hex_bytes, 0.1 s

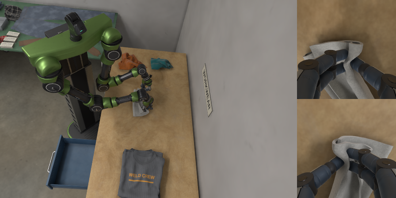R 138 1564 972, -6 100 -5, -90 -8 -44, 2, tips 0 -11 146, 12 8 147, -12 7 147. L 130 1563 1181, -5 100 4, 85 7 -52, 1, tips 0 13 145, 12 -5 147, -12 -5 147. Base. Camera 2432, 8 82 57, 99 -10 0

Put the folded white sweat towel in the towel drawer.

800800800800800800FFF800800800800800800800800800800800800800800800FFF800800800800800800800800800800800800
